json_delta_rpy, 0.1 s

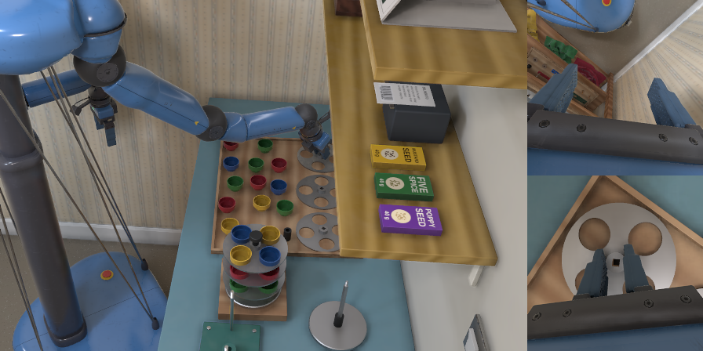R 761 -211 870, 48 12 -87, 25 -97 0, 24. L 181 207 871, 1 0 -100, 0 100 0, 94. Base. Camera -247 -1395 2085, 42 63 -65, 85 -52 5

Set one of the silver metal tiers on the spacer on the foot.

{"right": {"position": {"x": -1.0, "y": 0.2, "z": 10.0}, "grip": 0.18}}
